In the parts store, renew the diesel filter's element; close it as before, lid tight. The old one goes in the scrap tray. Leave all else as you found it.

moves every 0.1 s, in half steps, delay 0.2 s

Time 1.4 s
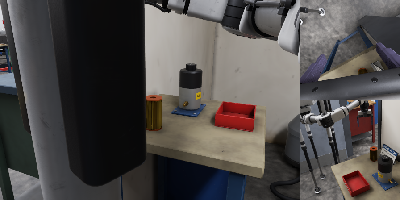C517 R457529387500600500431500572110e543491367

hold
B502498502
B507494506
B515489513
B523483520
B531477526
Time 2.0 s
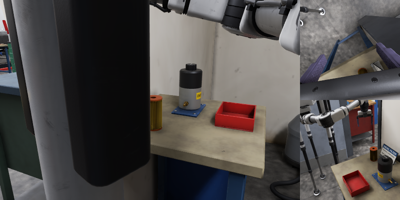C517 R458529387500600500430500571110e544491368

B537472532
B543469537
B548465541
B553462545
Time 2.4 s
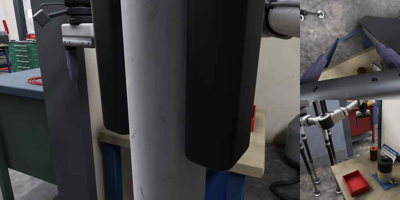C517 R463529386500600500424500565110e550491375

B556460548
B558459549
B559459550
B559459550
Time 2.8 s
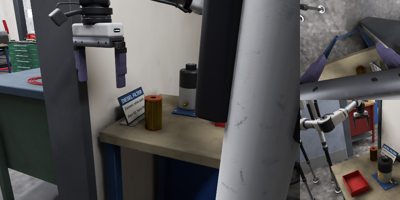C517 R470529386500600500416500554110e558491386

B557459549
B555461546
B551463544
B547466540
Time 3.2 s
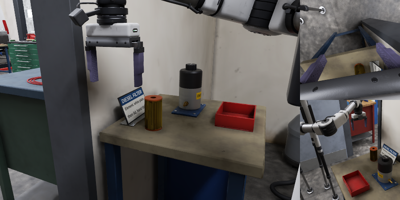C517 R478529386500600500409500542110e565491399

B541470536
B535475530
B528479524
B521484518
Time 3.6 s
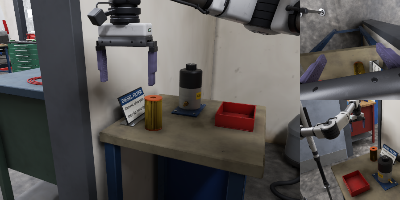C517 R484529388500600500405500532110e569491409

B513490512
hold
hold
hold
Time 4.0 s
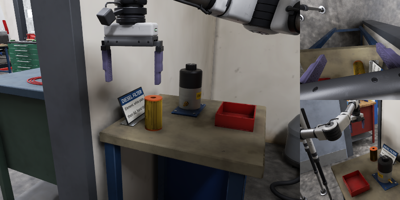C517 R486529388500600500404500528110e570491413

hold
hold
hold
hold
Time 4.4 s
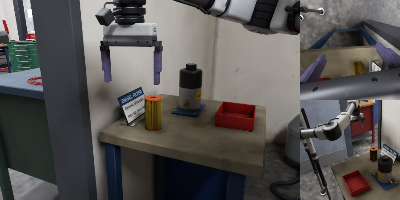C517 R486529388500600500404500528110e570491413

R516498528500530500460e527472509
R531496556500560500460e551462517
R546494582500574500460e565472521
R550494589500574500500e565492521
R552494594500574500460
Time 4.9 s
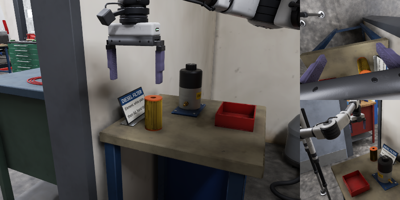C517 R490529395500600500415500553110e578486416

R552494594500574500472
R552494594500574500500
R552494594500574500500
R552494594500574500500
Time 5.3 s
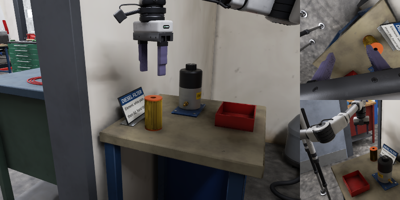C517 R501527414500600500453500588062e591485419

R552494594499574498500
R552492594500574500500
R552492594502574499500
R552494594502574499500
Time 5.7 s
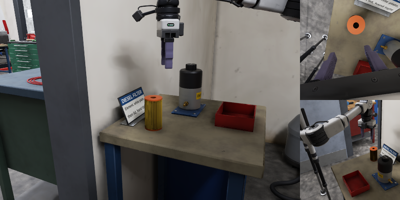C517 R512526434500600499505501600062e601484420

R552494593500574500500e519498502
R552494593500574500500e516502501
R552494594500574500500
R552494594502574499500
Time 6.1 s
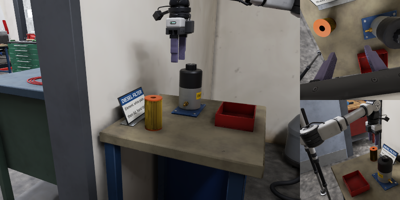C517 R523525453500600500555501583062e606483420

R552494593502574499500
R545494585502574499500
R538496570500570500500
R521498541500544500500
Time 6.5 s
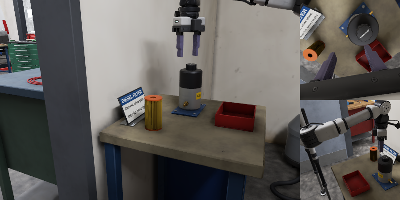C517 R534523472500600500590500544062e605482420

hold
R500500500502502499500
hold
hold
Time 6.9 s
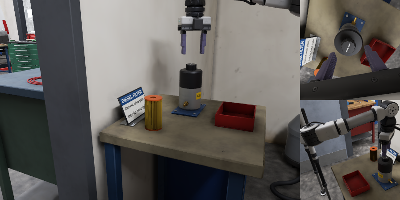C517 R538523479500600500598500519062e603481420

R495520496
R491542491
R492556493
R496554497500500500489
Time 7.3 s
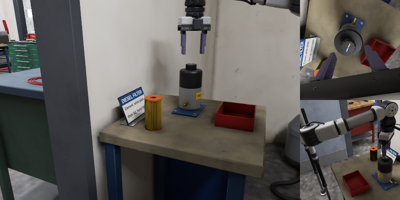C517 R537525479500600500598500518062e604483420

R499544498
R500532500
R500516500
hold
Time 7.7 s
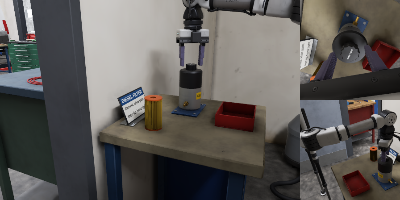C517 R537535478500600500598500518051e606488421

R500500500
R500500500500500500460
R500500500500500500460
R500500500500500500460
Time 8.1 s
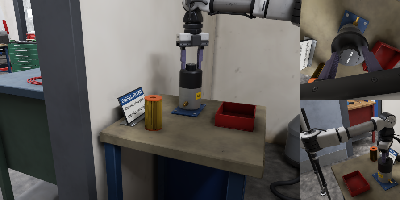C517 R537537478500600500598500518044e606488421

hold
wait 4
R500500500500454500500
R500500500500408500500
R500500500500382500500
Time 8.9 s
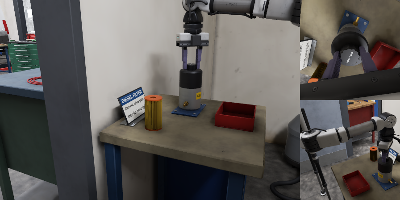C517 R537537478500600500596500528040e606488421

R500500500500380500500
R500500500500382500500
R500500500500382500500
R500500500500382500500
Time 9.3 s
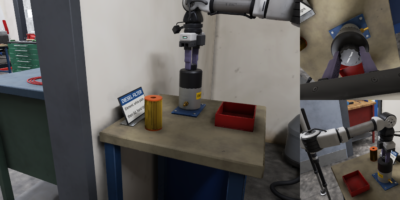C517 R537537478500600500544500590040e606488421

R500500500500382500500
R500500500500382500500
R500500500500382500500
R500500500500384500500
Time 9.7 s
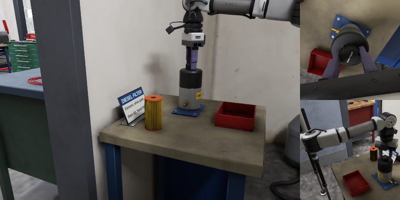C517 R537537478500600500453500589040e606489421

R500500500500384500500
R500500500500382500500
R500500500500382500500
R500500500500382500500
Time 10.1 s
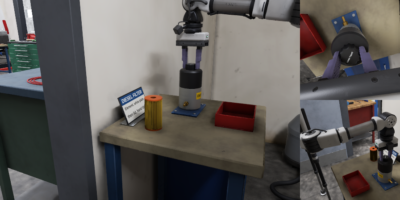C517 R537537478500600500407500536040e605489421

R500500500500382500500
R500500500500382500500
R500500500500390500500
R500500500500428500500
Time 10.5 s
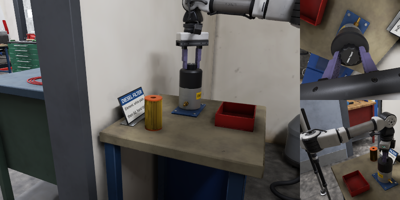C517 R537536478500600500411500455040e605489421

hold
hold
hold
R500500500498500501510
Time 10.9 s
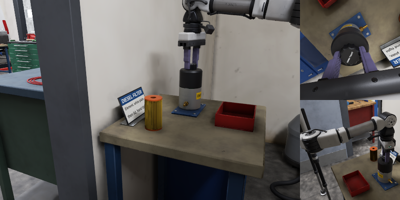C517 R537536478500600500429500429040e605489421

hold
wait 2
R500500500500500500500
hold
R500500500500526500500
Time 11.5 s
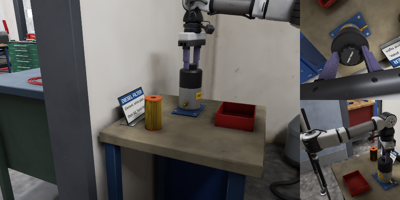C517 R537536478500600500429500429050e605489421

R500500500500574500500
R500500500500612500500e502504499
R500500500500626500500
R500500500500626500500
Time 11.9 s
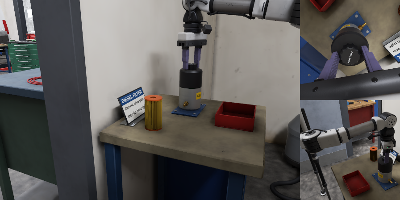C517 R537536478500600500410500456050e605489421

R500500500500626500500
R500500500500626500500
R500500500500628500500
R500500500500628500500
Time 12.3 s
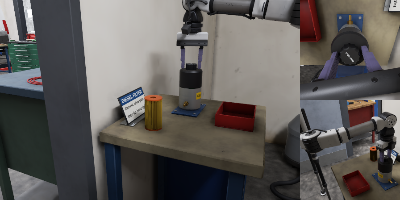C517 R537537478500600500409500542050e605489421

R500500500500626500500
R500500500500626500500e501506502
R500500500500626500500
R500502500500626500500
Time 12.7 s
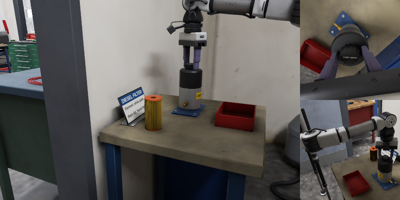C517 R537536478500600500477500597050e605489421

R500502500500628500500
R500500500500628500500
R500500500500626500500
R500500500500626500500
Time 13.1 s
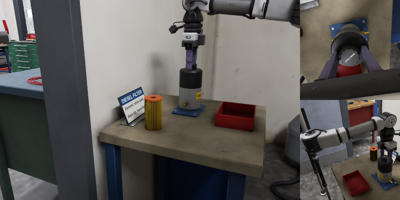C517 R537537478500600500562500579050e605489421

R500500500500626500500
R500500500500628500500
R500500500500628500500
R500500500500626500500
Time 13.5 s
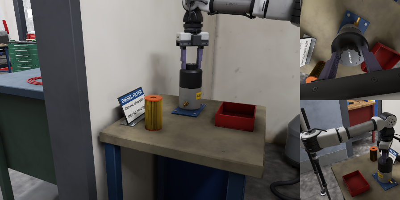C517 R537537478500600500600500502050e606488421

R500500500500626500500
R500500500500626500500
R500500500498628501500
R500500500498600501460
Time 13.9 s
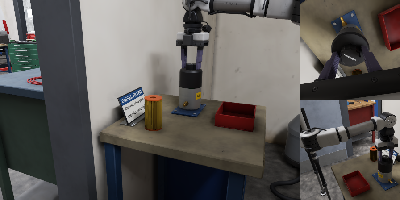C517 R537537478500600501563501423050e606487421

R500500500499552498460
R500500500499516498460
R500498500500502500460
R500498500500498500490
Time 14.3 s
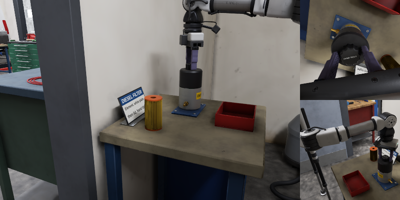C517 R537537478500600500512500401041e605486421

R500498500500498500490
R500498500500472500490
R500498500500426500500
R500498500501388502500
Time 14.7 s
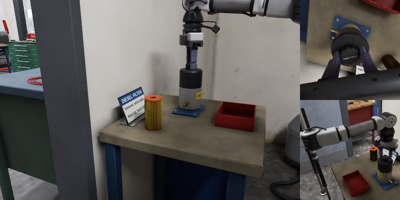C517 R537537478500600500513500401041e605486421

R500498500501376502500
R500498500501374502500
R500498500501374502500
R500498500498372501500
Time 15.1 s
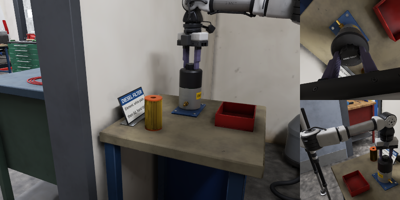C517 R537537478500600500578500437041e605487421

R500498500498372501500e498514501
R500498500498374501500
R500498500498374501500
R500498500498374501500
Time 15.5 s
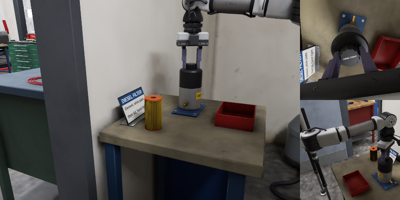C517 R537536478501600500597499522041e605489421

R500498500498372501500
R500498500498372501500
R500498500498374501500
R500498500498374501500
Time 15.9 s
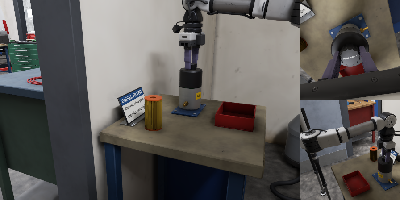C517 R537536478500600501543499590041e606489421

R500498500498374501500
R501498502498372501500
R501498502498372501500
R501498502500374500500
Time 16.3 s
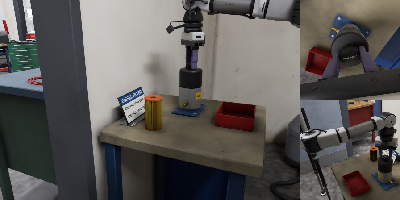C517 R537536478500600501457499590041e606489421

R501498502500374500500
R501498502500374500500
R501498502500374500500
R501498502500374500500
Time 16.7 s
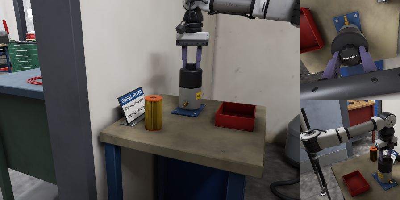C517 R537536478500600500403500523041e606489421

R501498502500372500500
R501498502500400500500
R501498502500448500500
hold
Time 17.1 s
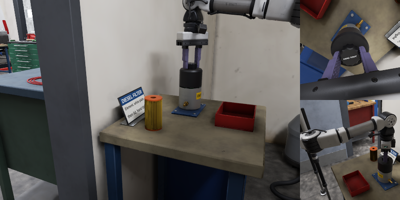C517 R537536478500600500421500439041e606489421

R501500502500498500500
hold
hold
R501500502500502500510
